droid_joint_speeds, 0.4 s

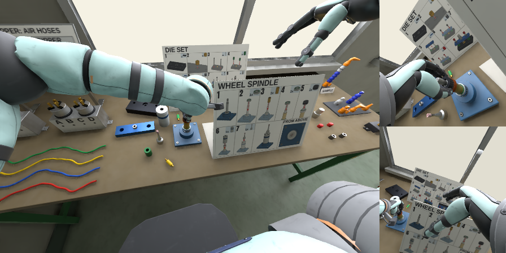R joints 126 119 -76 125 -95 88 -142, 378 -314 385, 12 46 -88, 97 -26 0, 81, tips 13 -10 103, 18 89 104, 3 90 105. L joints 119 19 -95 94 97 -89 134, 469 -115 128, 0 -1 -100, -100 -3 0, 25, tips 11 -21 104, 20 -58 105, 5 -58 105. Torso joints 225. Base. Head -15 44. Camera 147 -25 492, 59 -19 -79, -26 -96 4

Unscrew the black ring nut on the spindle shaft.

[0.00, -0.01, 0.00, 0.00, 0.00, 0.00, 0.01, 0.00, 0.000, 0.000, 0.000, 0.000, 0.000, 0.000, 0.000, 0.000, 0.000, -0.23, 0.23, 0.18, 0.21, -0.41, 0.32, -0.73, 0.62, -0.003, 0.020, 0.003, 0.002, -0.014, 0.002, -0.001, -0.014, 0.002, 0.000, 0.000, 0.000, 0.000, 0.00, 0.00]
